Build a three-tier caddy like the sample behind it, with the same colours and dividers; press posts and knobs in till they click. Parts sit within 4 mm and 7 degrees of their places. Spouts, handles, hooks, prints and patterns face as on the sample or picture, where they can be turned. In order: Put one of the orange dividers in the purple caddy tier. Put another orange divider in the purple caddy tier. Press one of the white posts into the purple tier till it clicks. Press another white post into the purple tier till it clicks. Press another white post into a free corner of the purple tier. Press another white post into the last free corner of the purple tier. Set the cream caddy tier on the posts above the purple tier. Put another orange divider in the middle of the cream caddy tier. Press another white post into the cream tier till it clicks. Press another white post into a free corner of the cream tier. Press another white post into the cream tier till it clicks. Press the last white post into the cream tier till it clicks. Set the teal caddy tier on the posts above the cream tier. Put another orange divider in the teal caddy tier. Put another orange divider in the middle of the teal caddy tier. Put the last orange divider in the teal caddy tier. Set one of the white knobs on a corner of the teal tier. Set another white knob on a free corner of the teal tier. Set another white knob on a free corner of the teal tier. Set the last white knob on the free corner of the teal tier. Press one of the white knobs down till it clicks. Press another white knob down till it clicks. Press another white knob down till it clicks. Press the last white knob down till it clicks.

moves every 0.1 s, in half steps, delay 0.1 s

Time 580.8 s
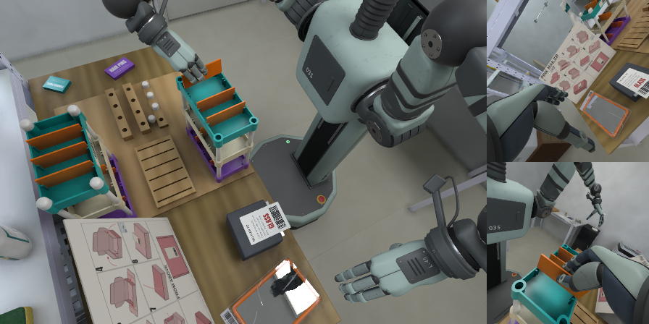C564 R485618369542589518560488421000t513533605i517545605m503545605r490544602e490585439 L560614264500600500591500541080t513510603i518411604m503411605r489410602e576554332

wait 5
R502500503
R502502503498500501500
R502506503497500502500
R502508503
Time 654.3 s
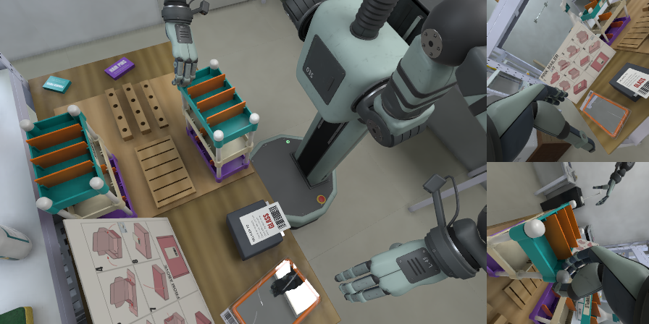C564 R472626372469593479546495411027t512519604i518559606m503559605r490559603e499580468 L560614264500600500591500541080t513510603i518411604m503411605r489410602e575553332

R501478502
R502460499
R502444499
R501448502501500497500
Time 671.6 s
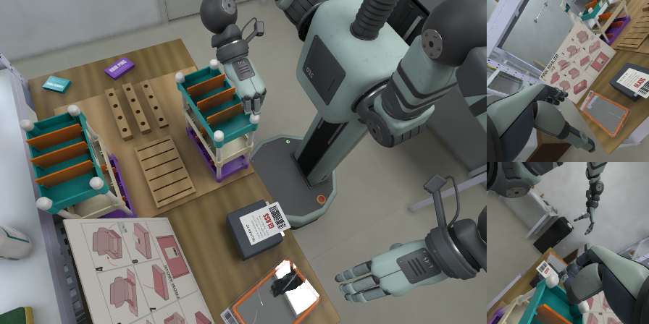C564 R516621344517596480543474414000t518537568i515539604m505537562r492534556e492583446 L560614264500600500591500541080t513510603i518411604m503411605r489410602e575553332

R500520504
R499526507
R498532505i500501500
R498538505
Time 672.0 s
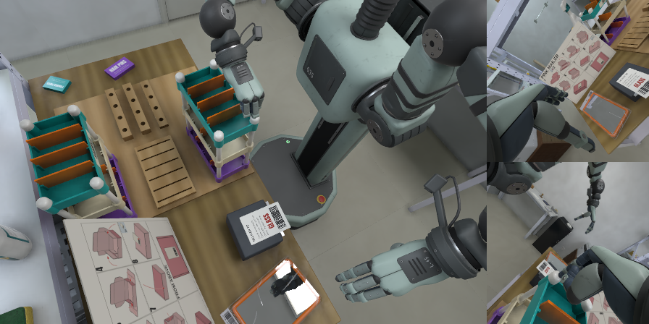C564 R515623345516596478543473414000t518537568i514541605m505537562r492534556e491584447 L561614264500600500591500541080t513510603i518411604m503411605r489410602e575553331

R497538504i500501501
hold
hold
R499540503i500498499
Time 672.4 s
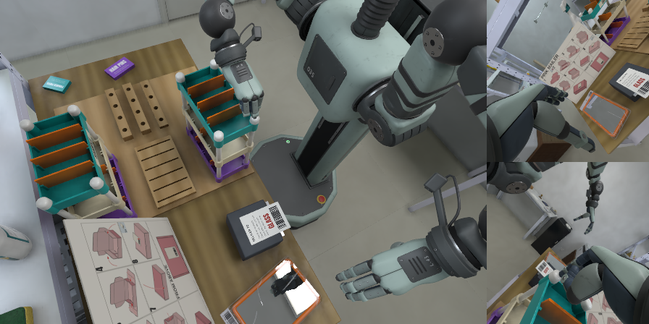C564 R515623345517596476543471415000t518537568i514543606m505537562r492534556e491585447 L560614264500600500591500541080t513510603i518411604m503411605r489410602e575554331

Ri500498499
hold
hold
R500528500i500496499
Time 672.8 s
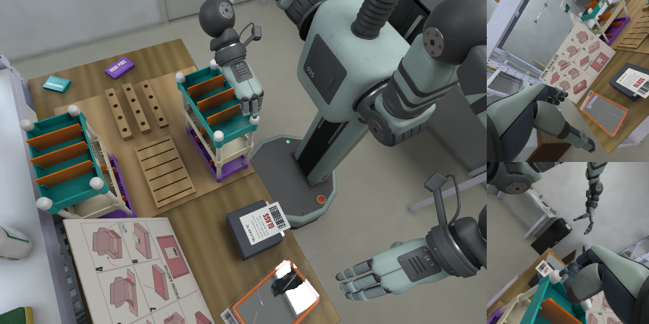C564 R515623345517596476544471415000t518537568i514543605m505537562r492534556e491585447 L561614264500600500591500541080t513510603i518411604m503411605r489410602e575554331

R502514499
R503492498i501495499
R501470502i501495498
R495462519
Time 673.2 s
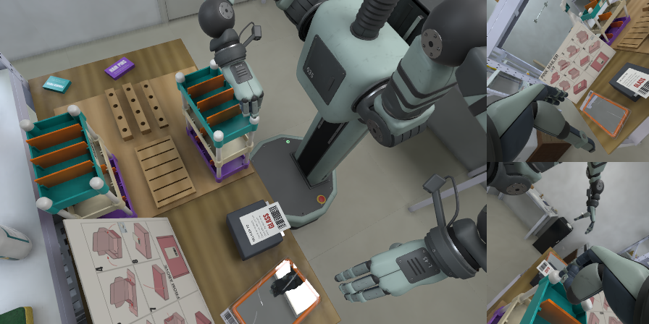C564 R515620344517596480543474414000t518537568i515539604m505537562r492534556e492583446 L560614263500600500591500541080t513510603i518411604m503411605r489410602e575554331

R485468538i500501500
R469478563
R455480580e504514569
R448480591e507518574
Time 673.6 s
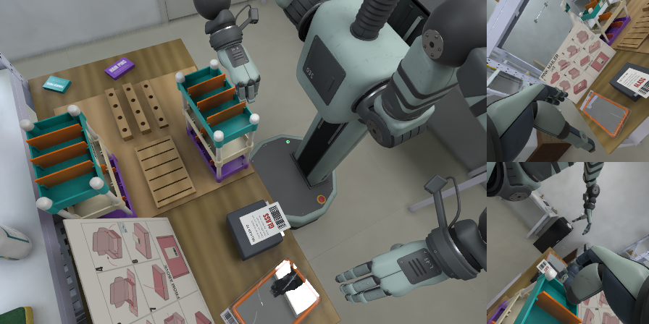C564 R510615354516596479543474414000t518537568i515539604m505537562r492534556e494583457 L560614264500600500591500541080t513510603i518411604m503411605r489410602e576554332

R446480592i500501501
R446480592
R449480593
R449480593
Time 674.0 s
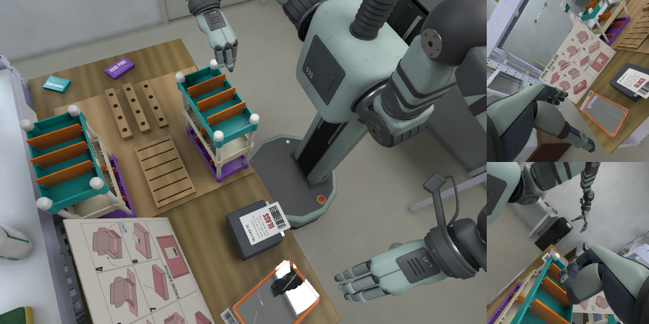C564 R497611375516596479543474414000t518537568i515541605m505537562r492534556e497586472 L560614264500600500591500541080t513510603i518411604m503411605r489410602e576554332

R446480592
R445480590
R446480592
R448480591
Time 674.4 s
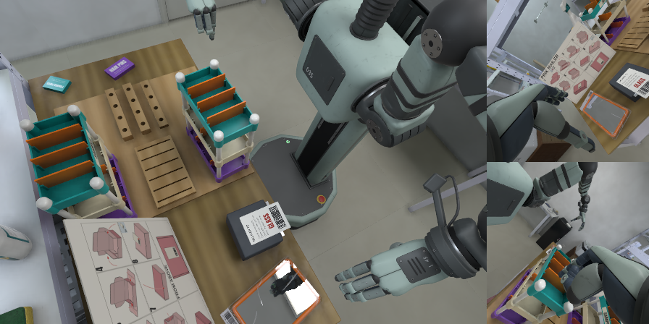C564 R487607392517596479543474414000t518537568i515541605m505537562r492534556e504585481 L560614264500600500591500541080t513510603i518411604m503411605r489410602e575554332

R450482587
R459486574
R469492554
R482504533
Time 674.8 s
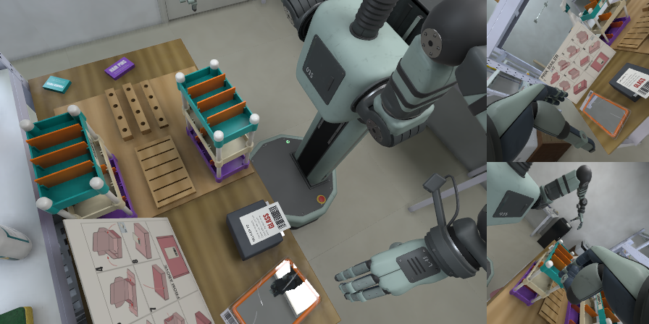C564 R476604411517596479543474414000t518537568i515541605m505537562r492534556e509580482 L560614264500600500591500541080t513510603i518411604m503411605r489410602e575554332

R493514516
R498512505
R501504502500500500500
hold
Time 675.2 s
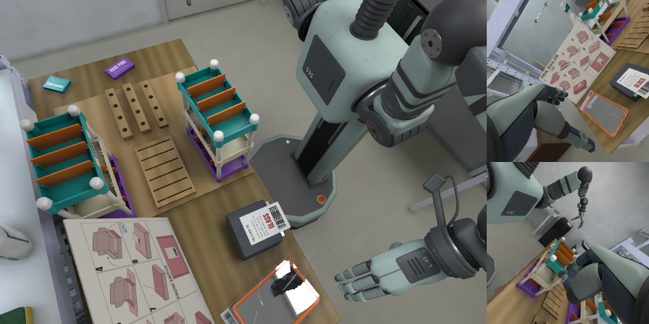C564 R474606413517596479543474414000t518537568i515541605m505537562r492534556e509580483 L560614264500600500591500541080t513510603i518411604m503411605r489410602e575554332

R503500498
hold
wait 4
R503498498
hold
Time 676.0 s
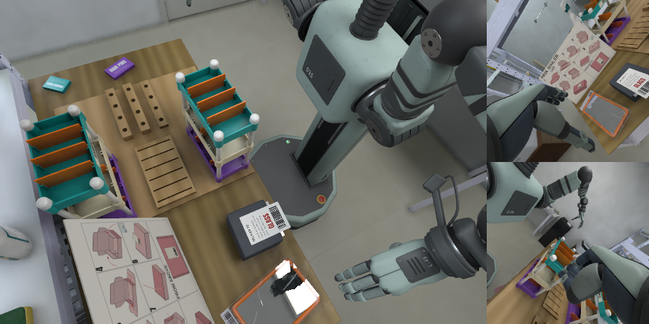C564 R475606412517596480543474414000t518537568i515541605m505537562r492534556e509580483 L560614264500600500591500541080t513510603i518411604m503411605r489410602e575554332

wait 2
Rt499500502i499502501m500500501
Rt499499514i499513503m500500508r500499504
Rt497484532i500532503m499508527r499502522
Rt496465534i501542500m498533540r498524543
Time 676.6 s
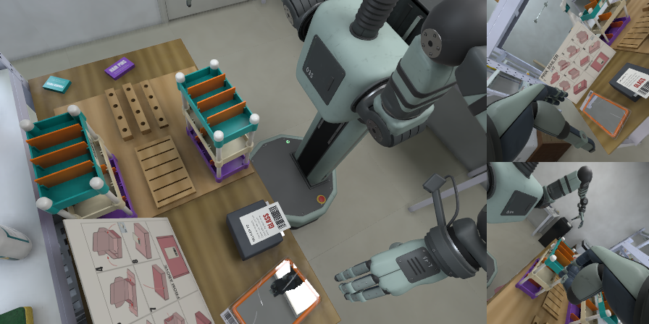C564 R475606412517596480543474414000t517535582i514553608m505537572r492532562e509580483 L560614264500600500591500541080t513510603i518411604m503411605r489410602e575554332

Rt496456522i503532498m499550533r496547542
Rt497465506i503518497m499545516r499548525
Rt499483498i503510497r500533506
Rt500493498m500510499r501515499
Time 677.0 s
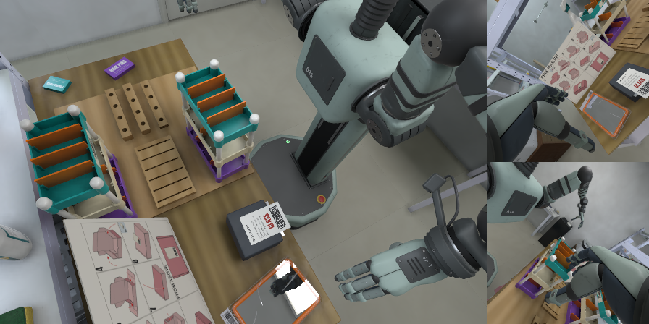C564 R475606412517596480543474414077t513494604i517584606m503584606r489577604e509580483 L560614264500600500591500541080t513510603i518411604m503411605r489410602e575554332

Rt500497499r500510498
hold
hold
hold
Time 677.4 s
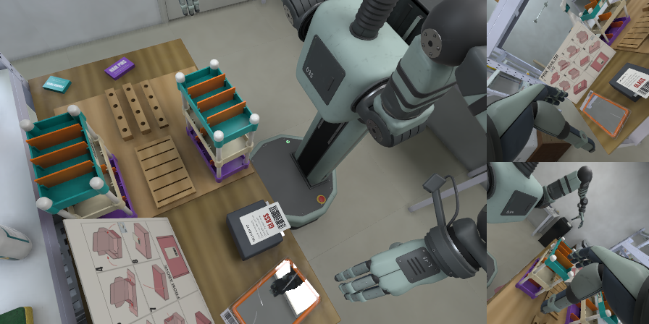C564 R475606412517596480543474414081t513490603i518589604m503590605r490590602e509580483 L560614264500600500591500541080t513510603i518411604m503411605r489410602e575554332

hold
hold
hold
hold
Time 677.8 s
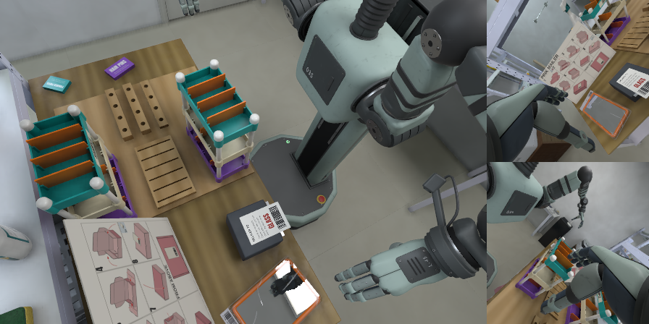C564 R475606412517596480543474414081t513490603i518589604m503590605r489590602e509580483 L560614264500600500591500541080t513510603i518411604m503411605r489410602e575554332

hold
hold
hold
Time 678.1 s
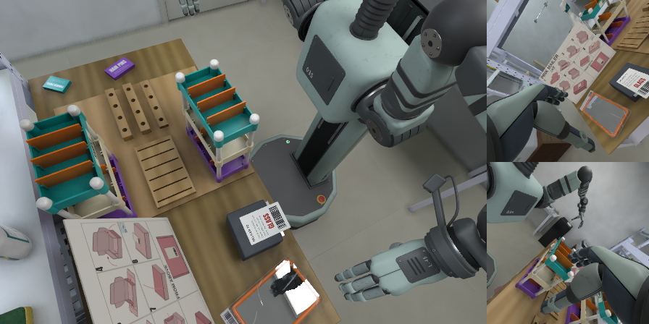C564 R475606412517596480543474414081t513490603i518589604m503590605r489590602e509580483 L560614264500600500591500541080t513510603i518411604m503411605r489410602e575554332

hold
hold
hold
hold
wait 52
done
